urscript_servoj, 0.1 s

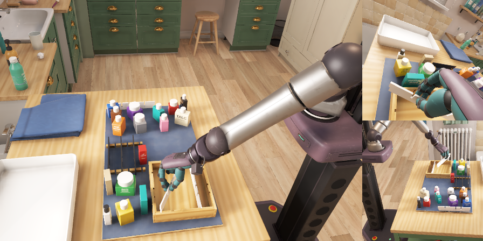R joints -52 56 -40 102 12 3 57, 598 146 120, 12 12 -98, 86 -51 4, 0, tips 15 38 124, 24 53 125, 6 54 125, -10 42 56, -22 41 51. Torso joints 811. Base. Camera 707 745 872, -17 -76 -63, -98 17 6
servoj([-0.9104, 0.9698, -0.6975, 1.7762, 0.2110, 0.0517, 0.9883])
rq_move(255)
set_thumb([0.015, 0.038, 0.124])
set_index([0.024, 0.053, 0.125])
set_middle([0.006, 0.054, 0.125])
set_ring([-0.010, 0.042, 0.056])
set_little([-0.022, 0.041, 0.051])
set_torso([0.811])
set_base([0.000, 0.000, 0.0000])

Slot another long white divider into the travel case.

servoj([-0.6734, 0.8315, -0.4684, 1.8936, 0.0065, -0.1568, 0.8061])
set_thumb([0.016, 0.048, 0.120])
set_index([0.023, 0.048, 0.124])
set_middle([0.006, 0.049, 0.123])
set_little([-0.021, 0.041, 0.051])
